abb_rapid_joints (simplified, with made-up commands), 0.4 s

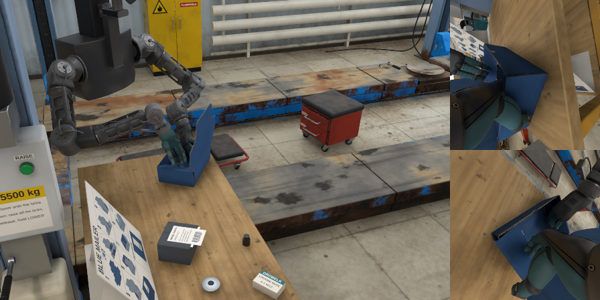R joints 49 37 -52 104 53 -82 -78, 579 -157 922, 65 -29 -70, -29 76 -58, 71, tips 15 5 124, 21 93 125, 4 89 126, -13 89 122. L joints 39 33 -67 113 13 -68 -18, 524 62 845, 61 40 -68, -32 91 25, 4, tips 18 -43 122, 21 -63 125, 5 -61 123, -13 -57 121. Torso joints 335. Base. Camera 1614 -1296 1879, -49 71 -51, 82 57 1
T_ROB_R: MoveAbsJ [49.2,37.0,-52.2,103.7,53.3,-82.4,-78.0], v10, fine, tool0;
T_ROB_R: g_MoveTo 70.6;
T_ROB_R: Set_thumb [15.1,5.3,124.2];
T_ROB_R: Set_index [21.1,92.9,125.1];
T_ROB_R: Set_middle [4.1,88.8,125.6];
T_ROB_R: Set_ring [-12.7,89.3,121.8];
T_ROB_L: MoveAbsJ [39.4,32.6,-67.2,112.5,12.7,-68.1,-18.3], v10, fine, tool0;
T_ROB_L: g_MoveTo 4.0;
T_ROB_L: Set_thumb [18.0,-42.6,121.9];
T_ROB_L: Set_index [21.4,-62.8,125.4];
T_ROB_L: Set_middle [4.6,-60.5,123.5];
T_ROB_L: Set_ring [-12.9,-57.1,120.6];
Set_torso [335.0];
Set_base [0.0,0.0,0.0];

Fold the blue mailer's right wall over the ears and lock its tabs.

T_ROB_R: MoveAbsJ [48.8,37.8,-50.9,103.1,55.7,-81.6,-79.2], v20, fine, tool0;
T_ROB_R: g_MoveTo 84.2;
T_ROB_R: Set_thumb [15.2,-1.9,124.2];
T_ROB_R: Set_index [22.2,100.1,125.1];
T_ROB_R: Set_middle [4.1,94.9,125.6];
T_ROB_R: Set_ring [-12.7,95.4,121.8];
T_ROB_L: MoveAbsJ [38.8,33.2,-67.8,112.7,11.3,-67.4,-18.2], v10, fine, tool0;
T_ROB_L: g_MoveTo 0.0;
T_ROB_L: Set_thumb [19.2,-66.1,109.2];
T_ROB_L: Set_index [20.0,-45.3,118.5];
T_ROB_L: Set_middle [3.9,-56.6,121.7];
T_ROB_L: Set_ring [-12.7,-55.5,119.9];
